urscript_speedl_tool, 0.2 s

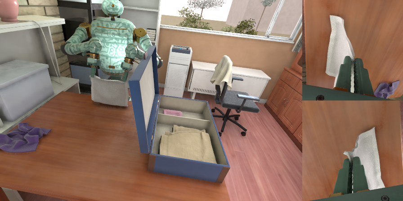R -371 470 1048, -10 96 -25, 11 26 96, 4. L -144 471 1020, -19 95 -24, -11 -26 -96, 7. Base. Camera 709, 5 52 85, 100 -9 0

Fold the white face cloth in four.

speedl(in_tool([-0.007, -0.069, 0.095, -0.08, 0.00, -0.01]), a=5) # right
rq_move(251) # right
speedl(in_tool([0.015, 0.072, 0.094, 0.02, 0.02, 0.00]), a=5) # left
rq_move(237) # left
set_base([0.000, 0.000, 0.00])
